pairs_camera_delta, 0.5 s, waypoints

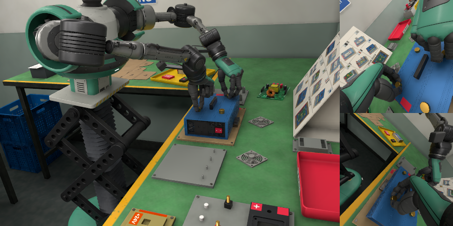R 95 -23 1017, 9 91 40, 28 -41 87, 8, tips 16 33 124, 24 56 126, 5 57 125, -10 42 56, -22 42 51. L 220 -71 1105, 9 90 42, -63 -27 73, 9, tips 15 -34 124, 24 -58 126, 6 -58 125, -10 -42 56, -22 -41 51. Base. Camera 492, -8 -91 -41

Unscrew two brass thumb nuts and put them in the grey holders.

R: position x=+1 y=-1 z=+0 rotation rx=-4.2 ry=-44.2 rz=-19.5 grip=-8 thumb thumb_x=+1 thumb_y=+24 thumb_z=-9 index index_x=-3 index_y=-11 index_z=-5 middle middle_x=+0 middle_y=-10 middle_z=-5 ring ring_x=+0 ring_y=+0 ring_z=+0 little little_x=+1 little_y=+0 little_z=+0 | L: position x=+0 y=+0 z=+0 rotation rx=-4.3 ry=-43.8 rz=-20.2 grip=-9 thumb thumb_x=+1 thumb_y=-24 thumb_z=-10 index index_x=-3 index_y=+15 index_z=-6 middle middle_x=+0 middle_y=+12 middle_z=-5 ring ring_x=+0 ring_y=+0 ring_z=+0 little little_x=+1 little_y=+1 little_z=+1 | base forward=+0 left=+0 turn_left=+0.0
